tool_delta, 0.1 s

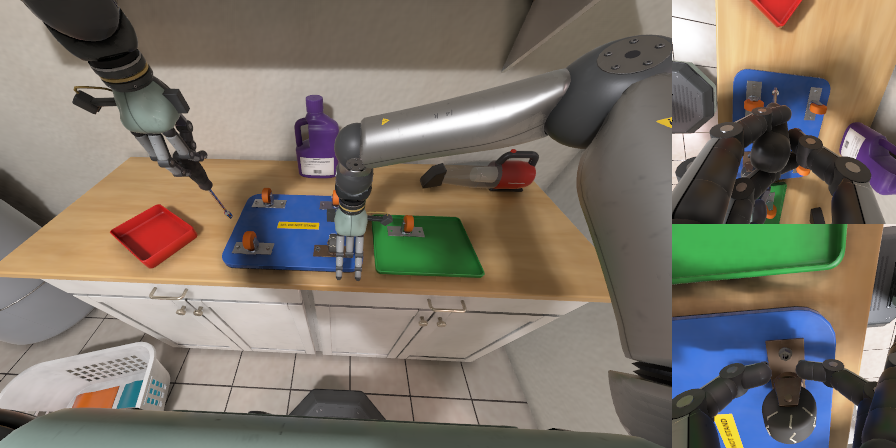R 36 494 374, 0 100 0, -5 0 -100, 20, tips 0 -20 129, 23 100 132, 0 18 131, -23 101 131. L -288 234 394, -4 97 25, -3 -26 97, 24, tips 0 10 144, 23 -3 147, 0 -31 146, -23 10 141. Base. Camera 542, 0 74 68, 100 0 0

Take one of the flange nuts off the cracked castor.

R502500500t500500499i500504496m500500500r500503497 L498500499500500500485t500486494i500500500m500524492r500500500 B500500500
